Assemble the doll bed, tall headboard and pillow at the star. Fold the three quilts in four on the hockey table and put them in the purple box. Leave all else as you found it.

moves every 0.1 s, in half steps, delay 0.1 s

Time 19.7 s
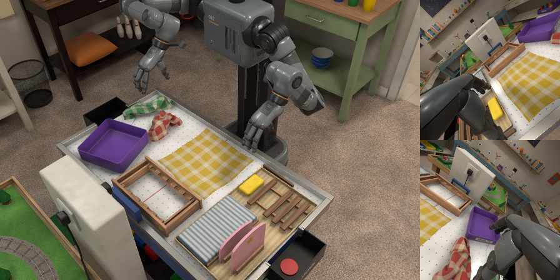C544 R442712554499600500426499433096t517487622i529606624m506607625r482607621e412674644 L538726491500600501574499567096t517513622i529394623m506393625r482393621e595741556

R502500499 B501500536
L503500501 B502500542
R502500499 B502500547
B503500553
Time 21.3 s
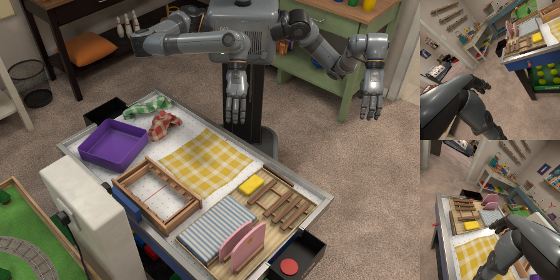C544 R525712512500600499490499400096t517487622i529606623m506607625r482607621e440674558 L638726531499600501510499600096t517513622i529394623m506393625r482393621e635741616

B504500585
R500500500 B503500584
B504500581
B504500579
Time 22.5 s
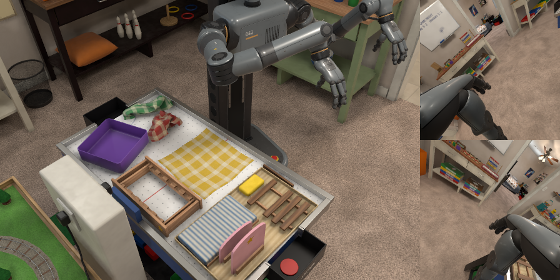C544 R604712530500600499553499415096t517487622i529606624m506607625r482607621e508674515 L682726614499600500447500585096t517513622i529394623m506393625r482393621e628741680

B501500532
B501500525
R497500499 L499498498 B501500518
B501500511
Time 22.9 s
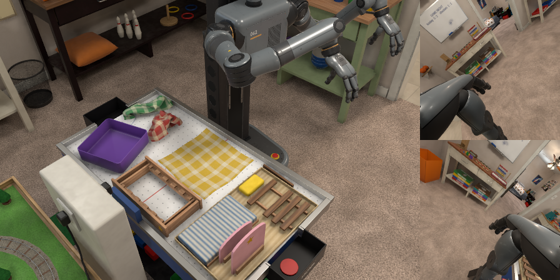C544 R614712537500600499561499421096t517487622i529606624m506607625r482607621e521674513 L684726628499600500439499579096t517513622i529394623m506393625r482393621e623741689

B501500505
L499500498 B508500501
B520500499
B535500499
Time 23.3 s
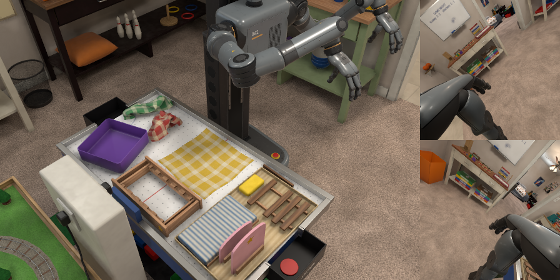C544 R616712538500600499563499422096t517487622i529606624m506607625r482607621e524674512 L684726631499600500437500578096t517513622i529394623m506393625r482393621e623741690

B547500500
B555500500
B560500501
B560500501
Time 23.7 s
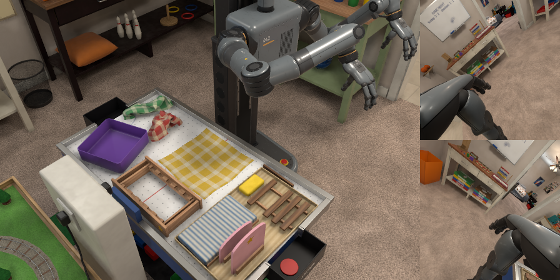C544 R628712523500600499563499422096t517487622i529606624m506607625r482607621e535674498 L696726615499600500437500578096t517513622i529394623m506393625r482393621e635741675

B556500501
B548500500
B536500500
R496496505 B523500500
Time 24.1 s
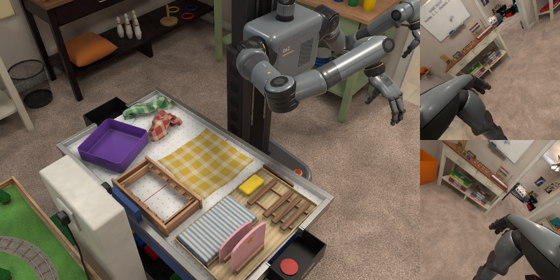C544 R643713504500600500563500422096t517487622i529606623m506607625r482607621e550674479 L711726596499600500437499578096t517513622i529394623m506393625r482393621e650741656

hold
B501500496
B499500488
B501500479
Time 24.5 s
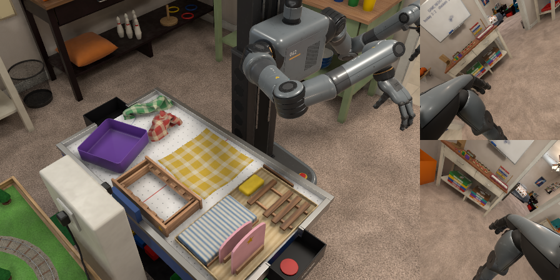C544 R647712500500600499563499422096t517487622i529606623m506607625r482607621e554674474 L715726592499600500437499578096t517513622i529394623m506393625r482393621e654741652

R500502496 B502500471
L500500496 B503500464
B503500458
L499498498 B503500453
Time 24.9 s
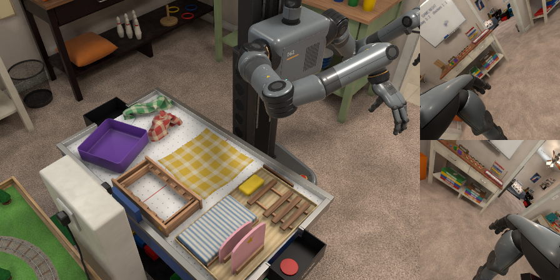C544 R638712492500600499555499417096t517487622i529606623m506607625r482607621e541674475 L714726577499600500445499583096t517513622i529394623m506393625r482393621e660741640

R497500499 L499500498 B504500448
B504500442
L499500498 B504500436
B505500431
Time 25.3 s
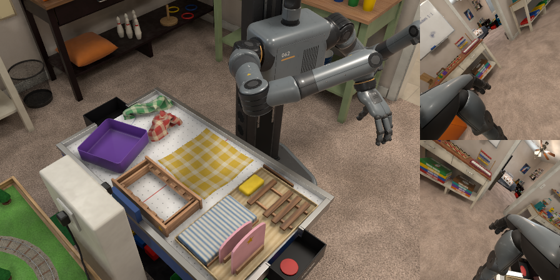C544 R623712481500600499543499410096t517487622i529606623m506607625r482607621e527674478 L711726555499600500457499590096t517513622i529394623m506393625r482393621e665741627

R498498501 B505500427
L499500498 B505500424
B505500421
B506500417
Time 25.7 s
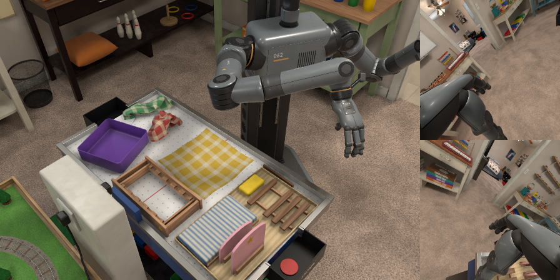C544 R599712469500600499523499403096t517487622i529606623m506607625r482607621e504674486 L700726522499600500477499597096t517513622i529394623m506393625r482393621e671741603

B506500415
R497500499 B506500414
B506500414
B506500414
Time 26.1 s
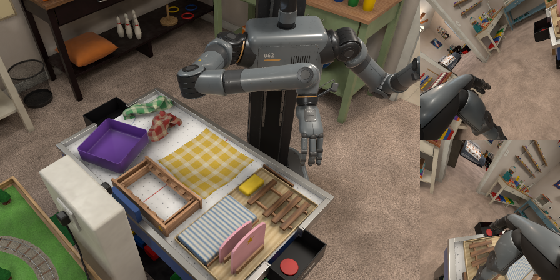C544 R568712462500600499498499400096t517487622i529606623m506607625r482607621e480674502 L679726489499600501502499600096t517513622i529394623m506393625r482393621e671741574

B506500415
B506500416
B506500418
B506500421
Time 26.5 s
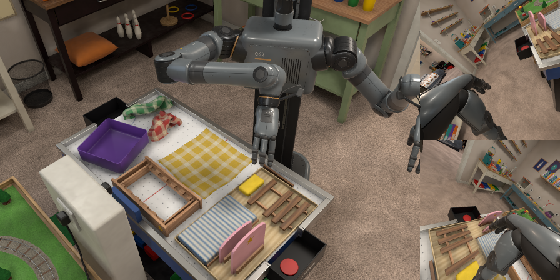C544 R532712463500600499470499404096t517487622i529606623m506607625r482607621e457674529 L646726458499600501530499596096t517513622i529394623m506393625r482393621e661741539

B505500425
B505500428
B505500433
B505500439
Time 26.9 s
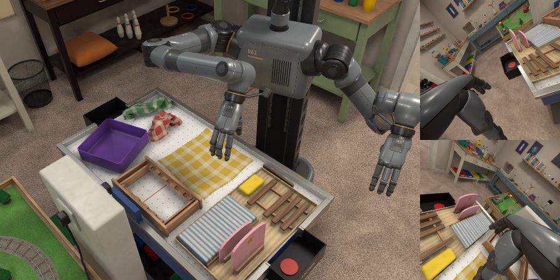C544 R505712472500600499450499413096t517487622i529606623m506607625r482607621e446674552 L615726441500600501550499587096t517513622i529394623m506393625r482393621e648741517

R502500499 B504500445
B503500451
L503500501 B503500458
B503500465
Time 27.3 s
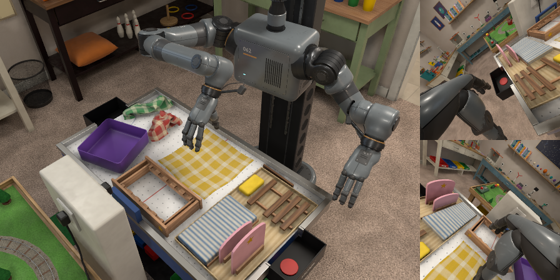C544 R487712481499600500437499422096t517487622i529606623m506607625r482607621e442674569 L591726434500600501563499578096t517513622i529394623m506393625r482393621e636741504

R502500499 L503500501 B502500472
B502500478
B501500485
R502500499 L503498501
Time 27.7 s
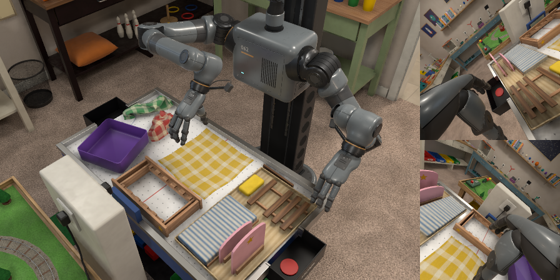C544 R479712486499600500431499427096t517487622i529606623m506607625r482607621e441674575 L580726431500600501569499573096t517513622i529394623m506393625r482393621e631741500

R502500499
hold
hold
hold
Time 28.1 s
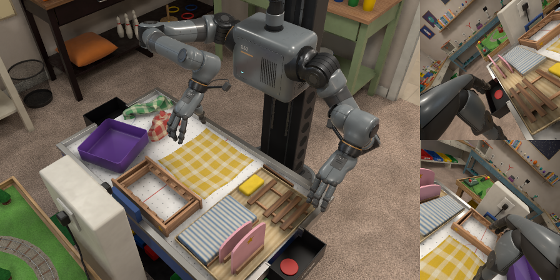C544 R478712487499600500430499428096t517487622i529606623m506607625r482607621e441674576 L578726431500600501570499572096t517513622i529394623m506393625r482393621e630741499

hold
hold
R503500501499500498500
R505502502498502492500
R510504502495504487500
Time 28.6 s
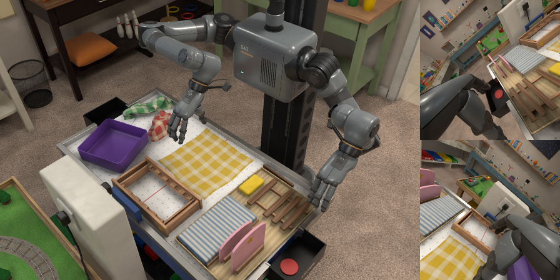C544 R479712487500600499431499428096t517487622i529606623m506607625r482607621e441674576 L578726431500600501569499572096t517513622i529394623m506393625r482393621e630741499

R514506502494506480500
R519506501493506474500
R523506501490508467500e491522521
R527504504488512459500e491522525
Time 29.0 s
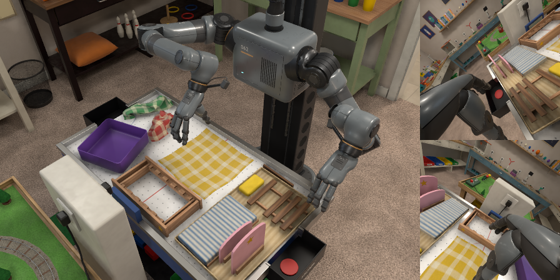C544 R482713487514599495428507430096t517487622i529606623m506607625r482607621e440677578 L578726431500600501569499572096t517513622i529394623m506393625r482393621e630741499

R531500504488516452500e490528528
R532494506488520447500e489538531
R532486506487522441500e490538537
R531478507488526434500e491538543
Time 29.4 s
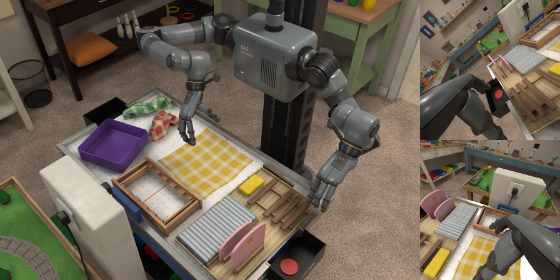C544 R490713488545588484426526438096t517487622i529606623m506607625r482607621e438683584 L578726431500600501569499572096t517513622i529394623m506393625r482393621e630741499

R527470509489530427500e491544552
R518460509491534421500e495544555
R507450510492538416500e498546557
R495442512495542412500e501544563
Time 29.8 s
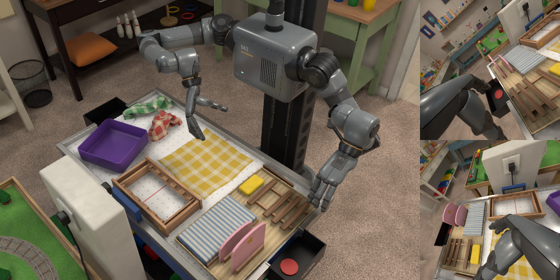C544 R497705489577552464437559450096t517487622i529606623m506607625r482607621e436692594 L578726431500600501569499572096t517513622i529394623m506393625r482393621e630741499

R480436513497544407500e505544570
R464430514500546401500e508540572
R447430519502546395500e514536574
R429434524504546392500e518532578
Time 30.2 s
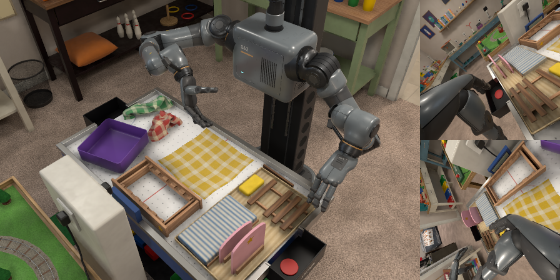C544 R493689490578495437476590464096t517487622i529606623m506607625r482607621e437701608 L578726431500600501570499572096t517513622i529394623m506393625r482393621e630741499

R410440527507548388500e522526581
R395450532507548384500e526520581
R384464538506548382500
R375478545507548379500
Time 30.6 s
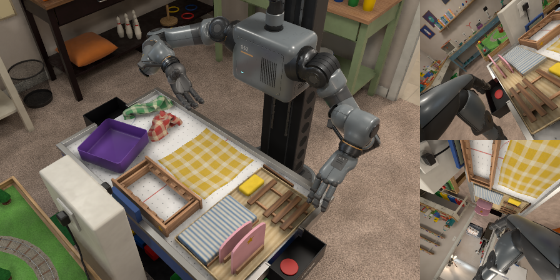C544 R473675495526453416541585466096t517487622i529606623m506607625r482607621e441706626 L578726431500600501570499572096t517513622i529394623m506393625r482393621e630741499

R371496551505548376500
R374512557503546376500
R382522559499544386500
R406518553494538415500
